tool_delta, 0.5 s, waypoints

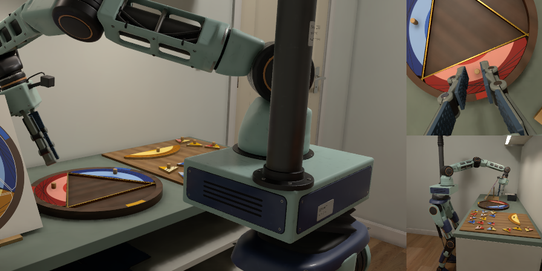R -367 300 1046, 39 92 6, 14 0 -99, 24. Base. Camera 410, 1 22 98, 100 -4 0

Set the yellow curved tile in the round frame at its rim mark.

R503500493500501500500 B500499500
